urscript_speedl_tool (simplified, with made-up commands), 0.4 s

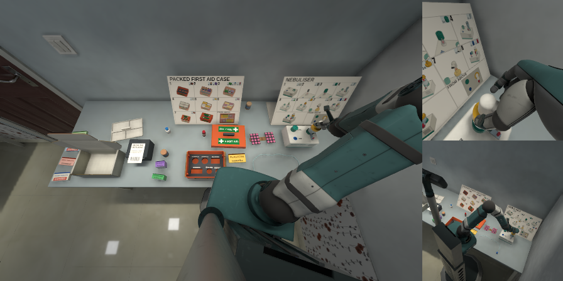R 587 644 382, -8 89 44, 99 0 17, 32, tips 15 15 125, 15 79 125, 6 44 74. Base. Camera 822, 0 92 40, 100 0 0

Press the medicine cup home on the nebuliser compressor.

speedl(in_tool([-0.002, 0.000, 0.003, 0.00, 0.00, 0.00]), a=5)
rq_move(202)
set_thumb([0.000, 0.016, 0.000])
set_index([0.000, -0.017, 0.000])
set_middle([0.000, 0.000, 0.000])
set_base([0.000, 0.000, 0.000])
